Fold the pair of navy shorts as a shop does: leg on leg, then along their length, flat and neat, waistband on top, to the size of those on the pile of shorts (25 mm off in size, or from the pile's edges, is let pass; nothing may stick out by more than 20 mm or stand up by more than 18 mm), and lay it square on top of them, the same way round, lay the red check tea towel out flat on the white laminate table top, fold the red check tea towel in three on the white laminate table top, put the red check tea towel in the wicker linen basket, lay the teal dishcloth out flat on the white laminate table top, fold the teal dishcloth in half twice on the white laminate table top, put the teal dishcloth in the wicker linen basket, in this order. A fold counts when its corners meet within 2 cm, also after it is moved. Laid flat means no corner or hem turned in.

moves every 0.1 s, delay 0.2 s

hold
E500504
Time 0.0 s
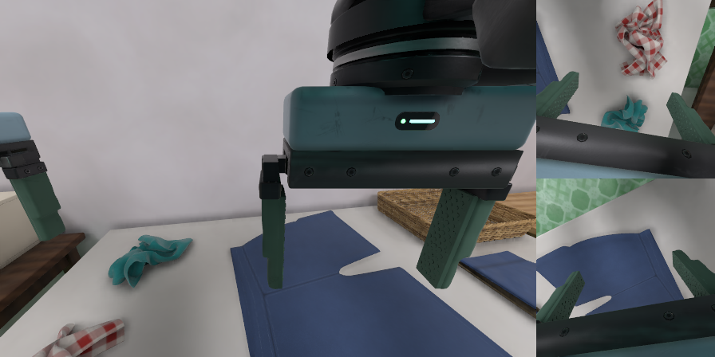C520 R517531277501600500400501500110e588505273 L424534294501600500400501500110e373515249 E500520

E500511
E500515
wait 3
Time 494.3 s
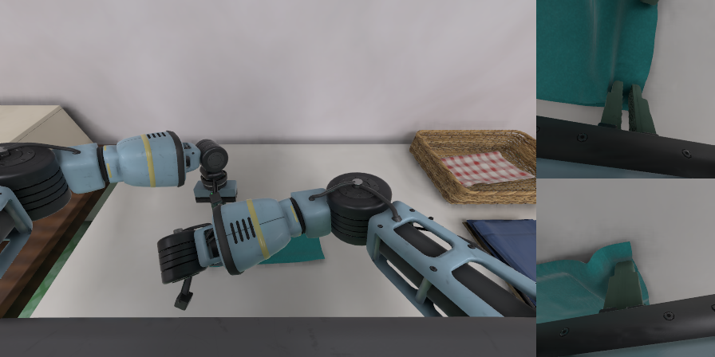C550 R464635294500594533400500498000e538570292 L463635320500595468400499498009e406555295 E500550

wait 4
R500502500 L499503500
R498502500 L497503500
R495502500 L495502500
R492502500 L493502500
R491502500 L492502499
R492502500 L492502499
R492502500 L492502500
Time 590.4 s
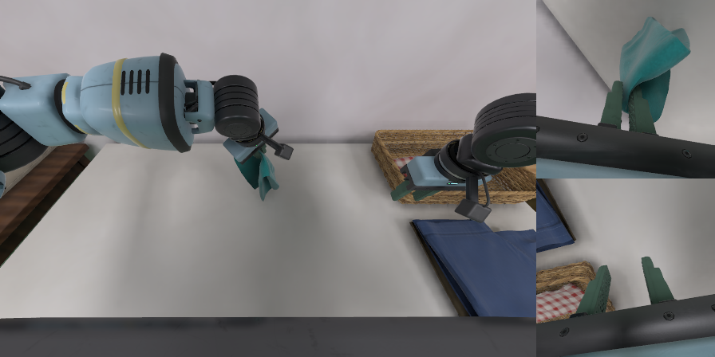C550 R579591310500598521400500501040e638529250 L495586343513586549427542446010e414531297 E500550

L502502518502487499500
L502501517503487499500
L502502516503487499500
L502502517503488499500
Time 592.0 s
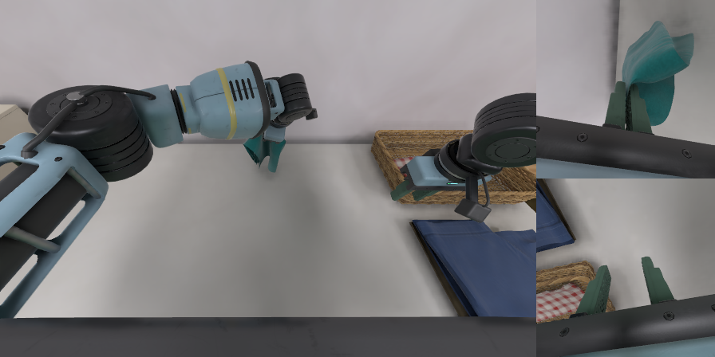C550 R579591310500598521400500501040e638529251 L498590371477578558487556418004e446538301 E500550

L502516499502495499500e508507499
L501518495e503507501
L500513493500499500500e497505500
L499507494e499502501
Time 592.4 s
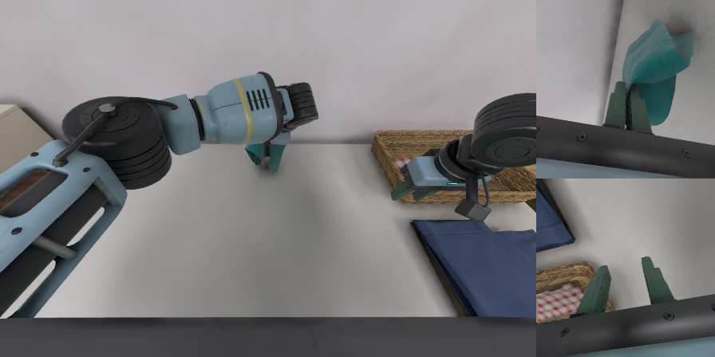C550 R579591310500598521400500501040e638529250 L499595373470577556499559419004e452541300 E500550

hold
L501501500
hold
hold
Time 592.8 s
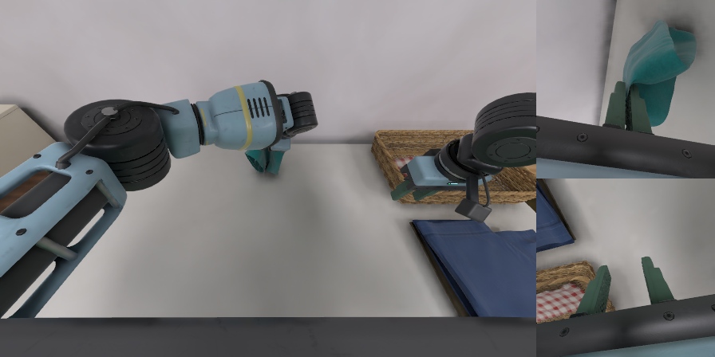C550 R579590310500598521400500501040e638529250 L499597371469577556500559419004e452542300 E500550

L500501496
L500503491
L499507486499500500500
L499510481498500500500
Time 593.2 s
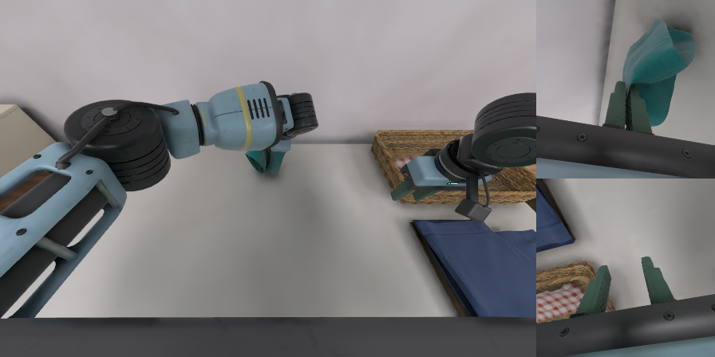C550 R579590310500598521400500501040e638529250 L499598370469577556500559419004e452542300 E500550

L500511478
L501511478499500500500
L500511478498500500500e490518500
L500512478e490528499
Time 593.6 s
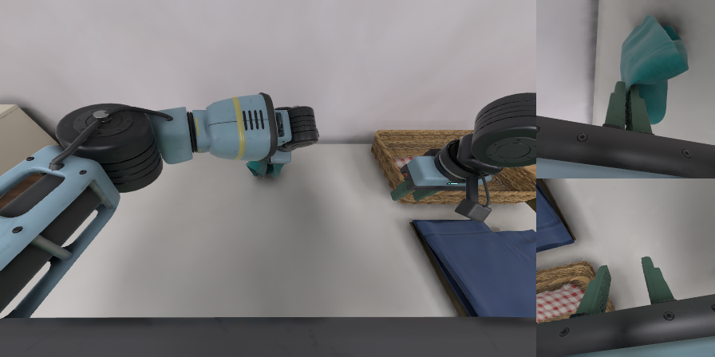C550 R579590310500598521400500501040e638529250 L499602361470578555499558418004e448544300 E500550

L499514479498500500500e492530498
L499514480498500501500e494527497
L500515480497500500500e496525496
L500516480497500500500e497524495
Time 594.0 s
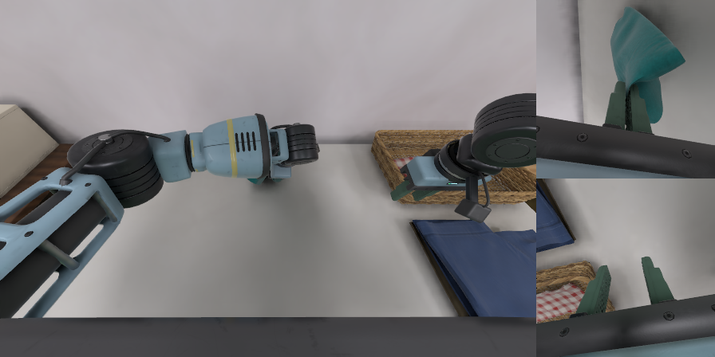C550 R579591310500598521400500501040e638529250 L499607352470579553499555417004e444553300 E500550

L500516480497500500500e497523494
L500516480e498523494
L500516481497500500500e499522494
L500517480496500500500e499521493
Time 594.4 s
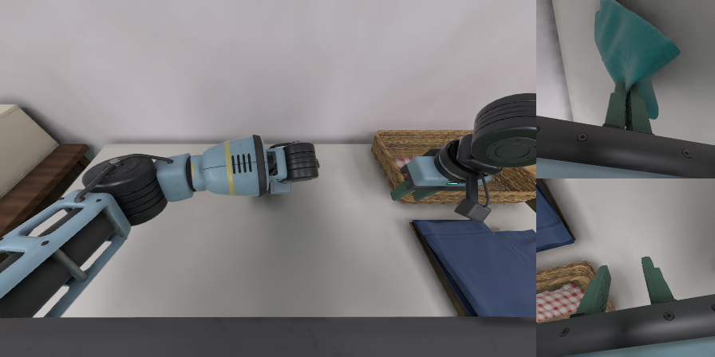C550 R579591310500598521400500501040e638529250 L499614343470581550499552414004e442564298 E500550

L500516481496500500500e500519493
L500516481496500501500e500518493
L500517480496500500500e500518492
L501516480495500500500e500517492
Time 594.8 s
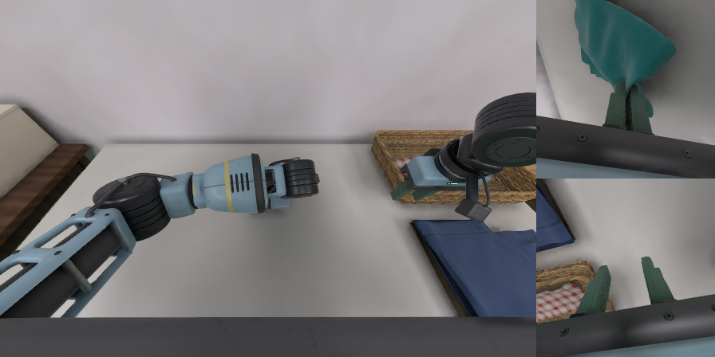C550 R579590310500598521400500501040e638529250 L499621335470584545499547412004e441573295 E500550

L500515480495499500500e500517492
L500515479496500500500e500518491
L500512478497500500500e499519489
L500511477497500500500e499519488
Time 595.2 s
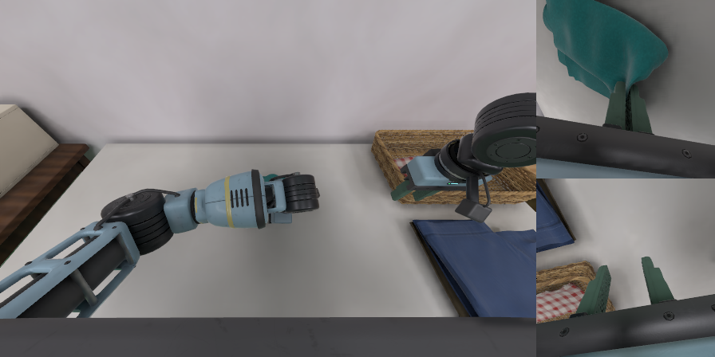C550 R579590310500598521400500501040e638529250 L499627327469586540499542409004e441580292 E500550

L500509480e500516489
L500506486499500500500e500512492
L500504492e500507495
hold
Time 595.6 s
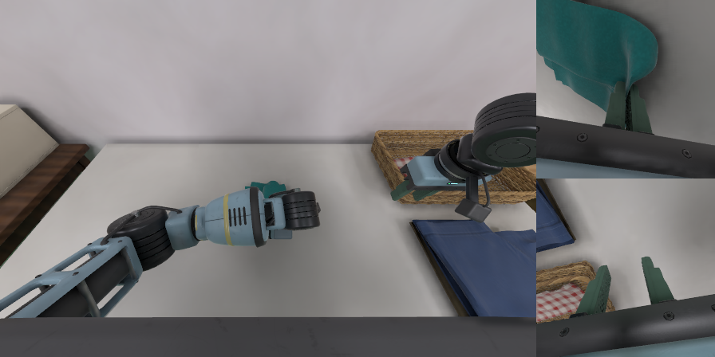C550 R579591310500598521400500501040e638529250 L499632318470588537499538408004e440588287 E500550

hold
hold
L500500496499500500539
L500499494
L500500496
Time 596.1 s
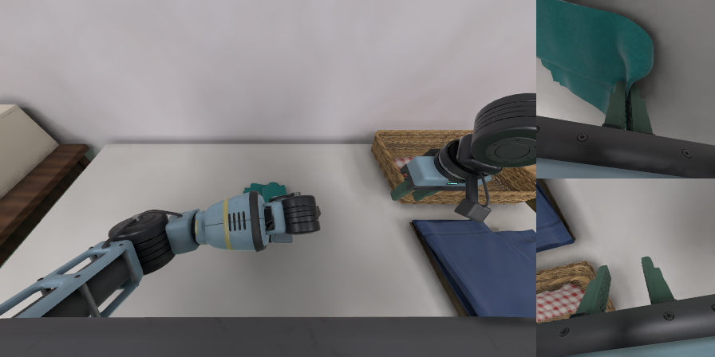C550 R579591310500598521400500501040e638529251 L499632316470588536499538407004e440590286 E500550

L500500499
hold
hold
hold
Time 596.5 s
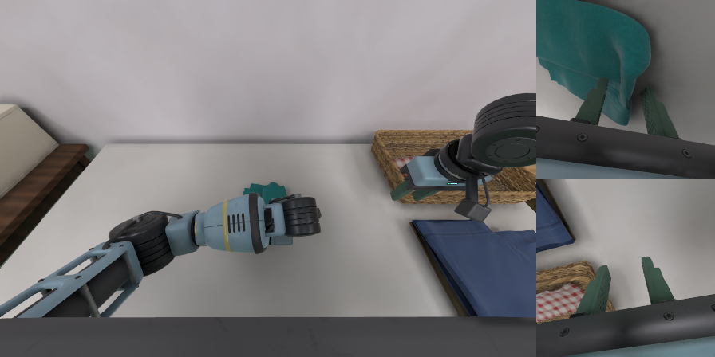C550 R579591310500598521400500501040e638529250 L499632314470588536499537407043e440591285 E500550

R498501501500497499503 L500493498500504499500
R496502502499494499500 L499486496499509499500
R492503503499491498500 L498480496497513499500
R490505504499488498500 L497478497496516498500
R490505503499488498500 L497483498495517498500
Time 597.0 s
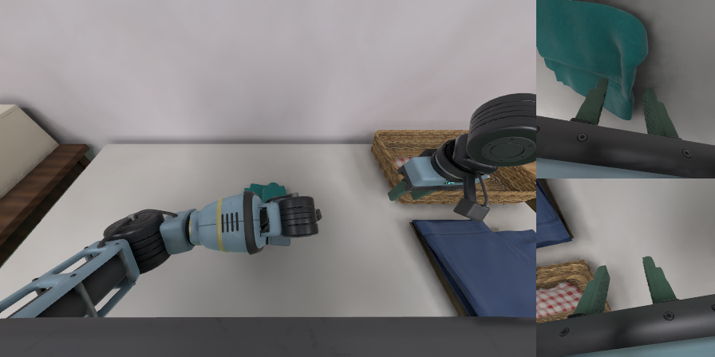C550 R578591311500598520400501495043e637529252 L499628313474589537491536407043e438590286 E500550

R492504502499489498500 L498491500494518500500e485489507
R492504501499490498500 L498494501494518501500e486489506
R491505501499490498500 L497495500494518500500e485491504
R490505501499490498500 L497495500494518500500e485492503
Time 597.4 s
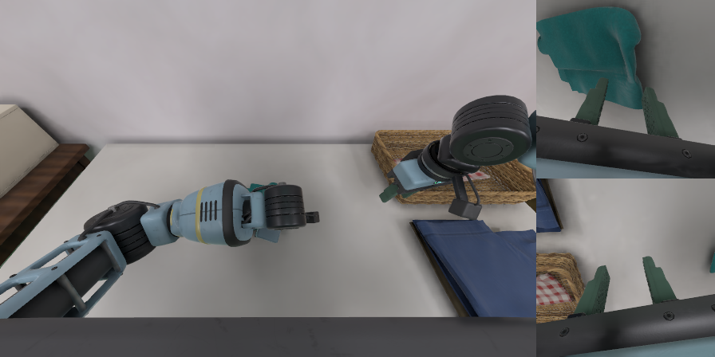C550 R574593312500598519403504478043e635528256 L498622313485592536467530410043e432586289 E500550

R490505501499490498500 L496496501494518500500e486492503
R490505501499490498500 L496495502494517500500e486492502
R489505501499490498500 L496496501494517500500e487492501
R488505501500490498500 L496496500494518500500e487492501
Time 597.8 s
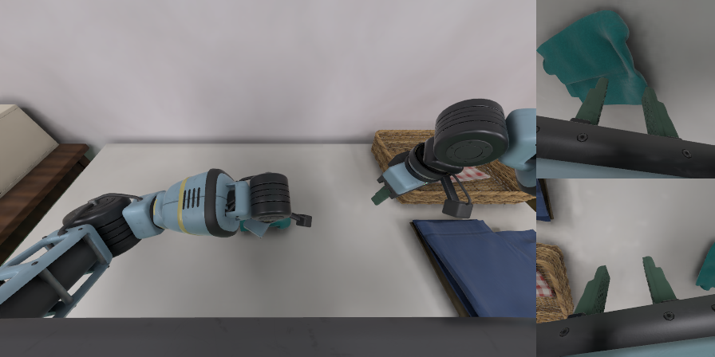C550 R569595312500599517407507463043e633528260 L496620313494595531444522420043e425582290 E500550

R488506501500490499500 L496497500494518500500e487492501
R489506500499490499500 L495497500495518500500
R490505501499490498500 L496497500495516500500
R493503501 L497498500497510500500
